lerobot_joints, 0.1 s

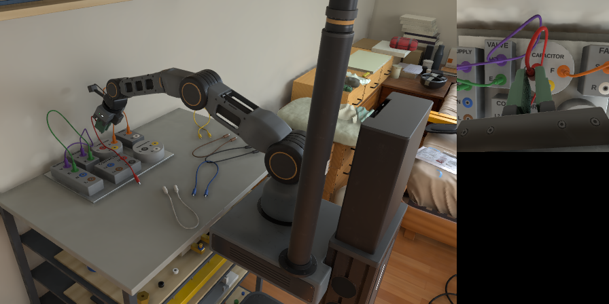R joints -2 63 47 10 40 -18, 781 40 138, 52 12 -85, 23 -97 0, 11. Torso joints 518. Base. Camera -283 806 772, 48 -72 -50, -82 -58 4
{"j1.pos": -1.6, "j2.pos": 62.6, "j3.pos": 46.7, "j4.pos": 9.6, "j5.pos": 39.6, "j6.pos": -17.6, "grip.pos": 11, "t1.pos": 518.1, "forward.pos": 0.0, "left.pos": 0.0, "turn_left.pos": 0.0}

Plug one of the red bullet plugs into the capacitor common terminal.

{"j1.pos": -1.5, "j2.pos": 67.9, "j3.pos": 42.8, "j4.pos": 10.1, "j5.pos": 37.8, "j6.pos": -18.0, "grip.pos": 0, "t1.pos": 518.2, "forward.pos": 0.0, "left.pos": 0.0, "turn_left.pos": 0.0}
